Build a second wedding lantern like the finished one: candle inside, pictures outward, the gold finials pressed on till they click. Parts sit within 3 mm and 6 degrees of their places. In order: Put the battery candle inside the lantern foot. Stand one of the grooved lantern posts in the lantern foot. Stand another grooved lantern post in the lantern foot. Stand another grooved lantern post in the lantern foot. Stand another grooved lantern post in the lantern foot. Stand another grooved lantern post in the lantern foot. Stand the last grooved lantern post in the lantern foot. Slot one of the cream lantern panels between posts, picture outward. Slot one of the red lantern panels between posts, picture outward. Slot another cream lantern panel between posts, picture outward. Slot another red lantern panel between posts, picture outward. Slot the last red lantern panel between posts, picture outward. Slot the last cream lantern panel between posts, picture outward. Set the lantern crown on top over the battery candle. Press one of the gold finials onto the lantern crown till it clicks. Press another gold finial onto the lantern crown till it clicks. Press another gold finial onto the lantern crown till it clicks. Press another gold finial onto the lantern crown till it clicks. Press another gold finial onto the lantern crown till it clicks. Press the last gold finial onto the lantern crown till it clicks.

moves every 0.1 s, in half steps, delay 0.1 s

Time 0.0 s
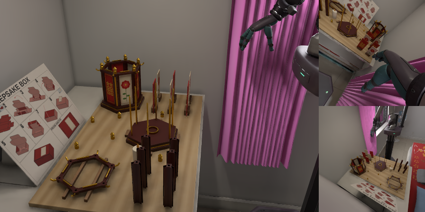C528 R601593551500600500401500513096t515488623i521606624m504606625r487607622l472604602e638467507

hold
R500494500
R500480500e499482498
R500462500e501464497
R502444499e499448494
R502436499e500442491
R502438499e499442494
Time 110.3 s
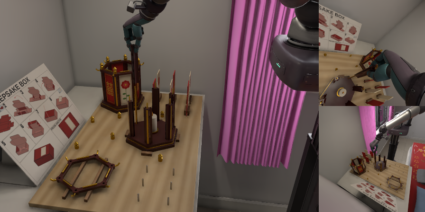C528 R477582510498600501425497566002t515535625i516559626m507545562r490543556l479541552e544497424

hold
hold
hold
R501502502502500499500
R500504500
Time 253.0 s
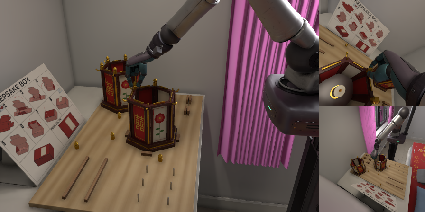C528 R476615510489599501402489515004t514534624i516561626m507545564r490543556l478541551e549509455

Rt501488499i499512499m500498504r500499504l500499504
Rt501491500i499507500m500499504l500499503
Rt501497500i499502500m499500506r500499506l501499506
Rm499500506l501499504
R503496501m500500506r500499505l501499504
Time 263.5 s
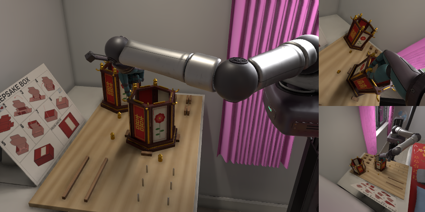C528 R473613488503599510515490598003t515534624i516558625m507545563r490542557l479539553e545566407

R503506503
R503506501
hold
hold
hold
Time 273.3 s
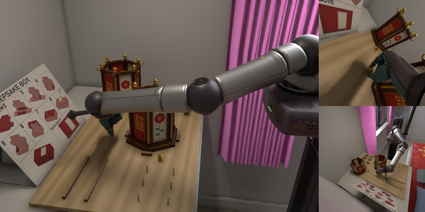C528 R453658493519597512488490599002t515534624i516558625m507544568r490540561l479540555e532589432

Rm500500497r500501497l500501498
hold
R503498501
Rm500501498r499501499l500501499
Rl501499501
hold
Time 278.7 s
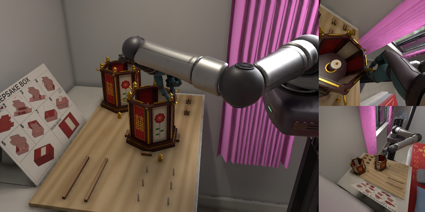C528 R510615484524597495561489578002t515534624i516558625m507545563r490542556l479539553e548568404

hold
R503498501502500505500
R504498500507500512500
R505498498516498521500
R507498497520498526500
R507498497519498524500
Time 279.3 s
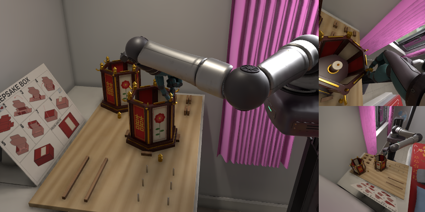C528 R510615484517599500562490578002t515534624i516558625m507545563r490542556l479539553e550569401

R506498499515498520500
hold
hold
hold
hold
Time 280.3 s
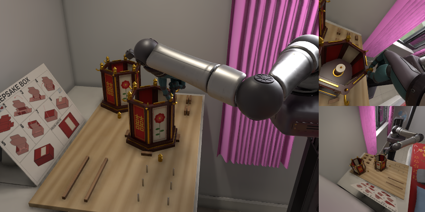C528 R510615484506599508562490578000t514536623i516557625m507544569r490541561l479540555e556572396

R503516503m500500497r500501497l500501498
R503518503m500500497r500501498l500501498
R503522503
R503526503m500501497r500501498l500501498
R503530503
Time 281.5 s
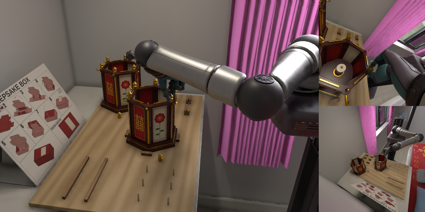C528 R510616484506599508562490578000t514536623i516557625m507545563r490543556l478542551e556572396

R505492502
hold
R504492500
hold
hold
hold
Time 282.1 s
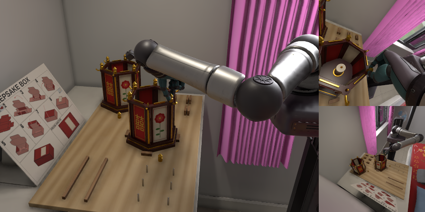C528 R510616484506599508562490578000t514536623i517557625m507545563r490543556l478542551e556573396

hold
R503494501t503517494i503482493
R503498501t499500500i500499500
Rt500498500i499502500
Rt500496500i499504500
Rt500490500i499510499m500500502r500499502l500499501
Rt501489500i499511499m500497504r500497503l500500503
Rt501492500i499508499m500499507r500498506l500499503
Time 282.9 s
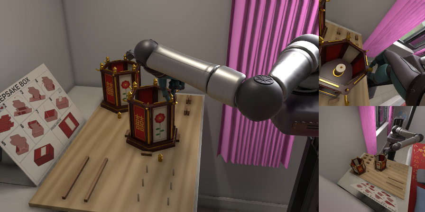C528 R510615484506599508562490578007t514531624i517562626m507545563r490542556l478541551e557573396

Rt501497500i499503500m500500506r500499504l501498506
R503490503t500500501m500501506r500500503
R503474503m500500505r500500502
R501454497i500499500m500500502r500500502l500500502
R498438490500496500500m500500502r500500502
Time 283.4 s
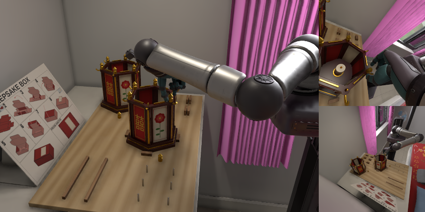C528 R510614484506599508562490578018t515524624i515570625m507543572r490540562l478539558e556572396

R489444465500490500500r500500502e521476484
R480470435500480500500r500500502l501500501e536496473
R469514404500472500500r500500502
R463558387500466500500
R467594394498468501500
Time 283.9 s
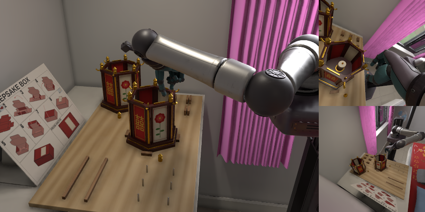C528 R507606475506599509554490583018t515524625i515570625m507543574r490540565l479539559e561568393

R477618423498476501500e544558476
R488636457498486501500e526574491
R495654483e515580500
R500656496e508578508
R503646501e505570511
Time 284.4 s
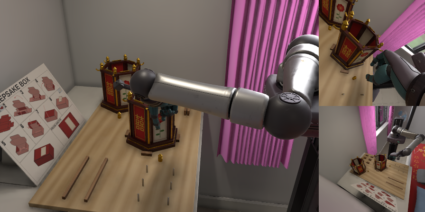C528 R501631459504599509541490591018t515524625i515570625m507543574r490540566l479539560e569581388

R503616501e503558512
R503584501
R503550501
hold
hold
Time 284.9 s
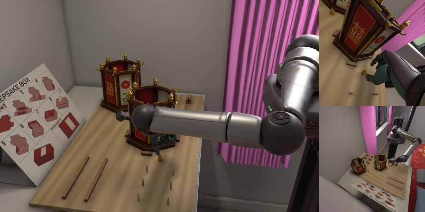C528 R501654459504599509540490591018t515524625i515570625m507543574r490540566l479539560e570592390

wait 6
R501498502
hold
hold
R501514502
R501530502e497504503
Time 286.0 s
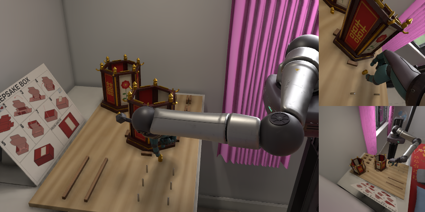C528 R501655459504600509540490591018t515524625i515570625m507543574r490540566l479539560e570592391

R501542502e493496503
R501540502501498502500e493496503
R501528502
hold
hold
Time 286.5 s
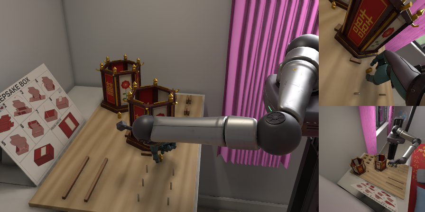C528 R501662459504599509540490591018t515524625i515570625m507543574r490540566l479539560e569592391

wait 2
Rt501506499i500496500
hold
Rt500506500
Ri500496500
Rt500503500
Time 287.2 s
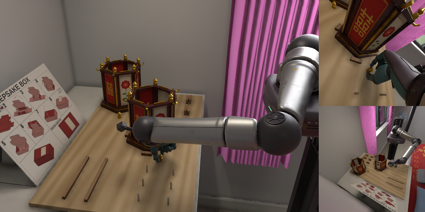C528 R501662459503600509540490591011t515529624i515566625m507543574r490540566l479539560e569592391

Rt500504500i500496500
Rt500505500i500496500
Ri500496500
Rt500504500i500496500
Rt500501500i500499500
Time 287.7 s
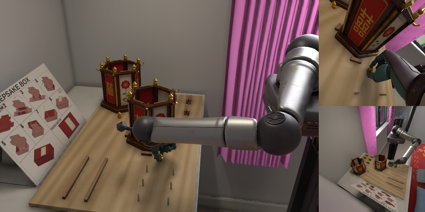C528 R501662459503600509540490591003t515534625i515561625m507543574r490540566l479539560e569592391

Rt501505498i501495498m500500499r500500499l500500499
Rt501510497i502491497m500500497r500500497l500500497
Rt501512496i502489496
Rm500500497r500500497
R503490503m500500497r500500497l501501497
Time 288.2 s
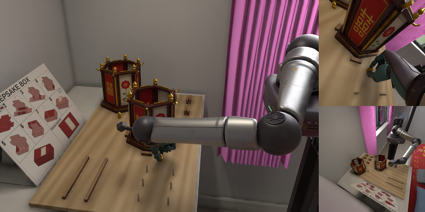C528 R501662459503600509540490591001t515536624i516560625m507543572r490540564l479539557e569592391

R503474503m500500497
R503460501m500500497r500500497
R503452501m500500497r500500497l500500498
R503460501
Rm500500497r500501497l500500498
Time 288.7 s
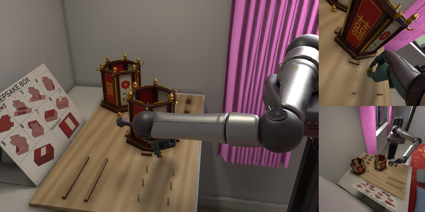C528 R501657459503600509540490591001t515536624i516560625m507544568r491540560l479540554e569589390

hold
R502496504m500500497l500501498
hold
Rm500501498r499501499
Rl501499501
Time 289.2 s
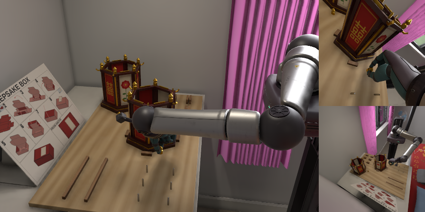C528 R501654459503600509540490591001t515536624i516560625m507544564r491541557l479541552e569588390

R503498501
Rr500501500
Rl501499501
hold
Rl501499501
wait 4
R503484501
R501464502e501490497
R502426504e501468493
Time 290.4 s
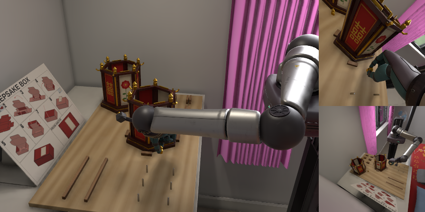C528 R501654459503599509540490591001t515536624i516560625m507545563r490542557l479539553e569587390

R500390504500502500500e497450493
R496360511500506500500e488432497
R489342520500510500500e473426508
R478340540501518502500e451424524
R466350557502526504500
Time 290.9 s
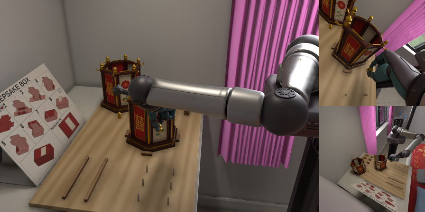C528 R499629461504600509543490590001t515536624i516560625m507545563r490542557l479539553e568577389

R460378568503530503500
R458408569503532503500
R466448557503526501500
R476482541503518501500
R488510523501510502500e477514521
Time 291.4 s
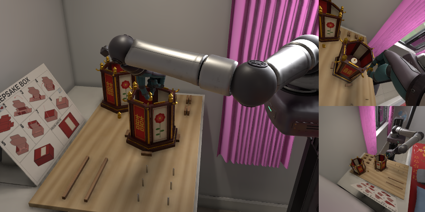C528 R491608473504599510560489579001t515536624i516560625m507545563r490542557l479539553e553565399

R498524510
R502522504
hold
hold
hold
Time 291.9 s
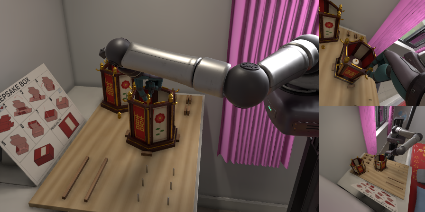C528 R490611475504599511563490577001t515536624i516560625m507545563r490542557l479539553e550567402

hold
R502502504499500498500
R500504504496500495500
R500506504
R500506504
R501506502
R503506501
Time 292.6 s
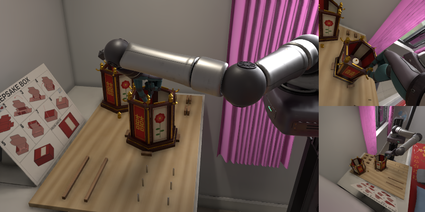C528 R490612475506599509562490577001t515536624i516560625m507545563r490542557l479539553e549567403

R503508501
R503508503
R503508503
R503506503
R503504501
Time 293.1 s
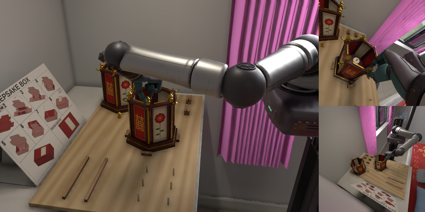C528 R490614475506599509562490577001t515536624i516560625m507545563r490542557l479539553e549568403

hold
hold
hold
Rt500505499i500497499m499499511r500498509l499500507
Rt502518493i503484494m499499509r500498507l500501505
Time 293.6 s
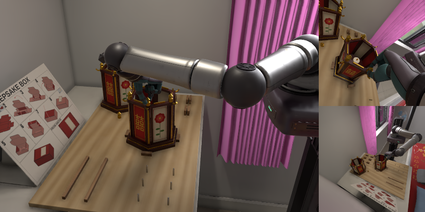C528 R490615475506599509562490577001t515536624i516560625m507545563r490542557l479539553e549568403

R503504503t503530486i505472486m500500504r500500503l500501501
R503510503t504534483i506467483m500500497r500500497
R504514505t504526488i504474488m500500497r500500497
R504516505t504519492i503481492m500500497r500500497l500501498
R504520505t505522490i504478490m500500497r500500497l500501498
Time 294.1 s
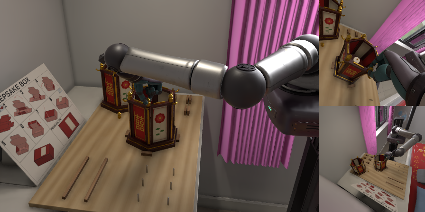C528 R490616475506599509562490578000t514538623i516559625m506543568r490540561l479540555e549569403

R503522503t505526488i504474488l500501498
R504526505t505529486i504471486m500500497r500501498l500501498
R505530502t506532484i507469484l500501498
Rm500501498r499501499
Rr499501499
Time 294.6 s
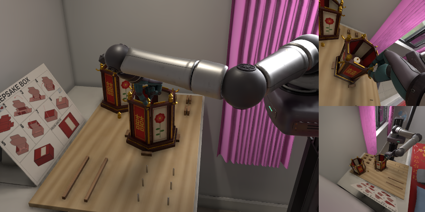C528 R490616475505599509562490578000t514538623i516559624m506544564r490541557l478541552e549569403

R506530504i506469484m500501499
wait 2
R506520504
R506510504
R503502503e498510501
R503494503e500506500
R503492503e500504500
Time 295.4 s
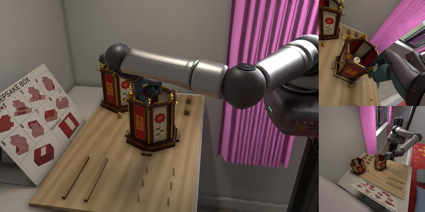C528 R490616475505599509562490578000t514539623i517559625m506545563r490542557l478542551e549569403

Re500498500
R505492502t505529487i505472486r500501499l500500499
Rt506532484i506469483
hold
hold
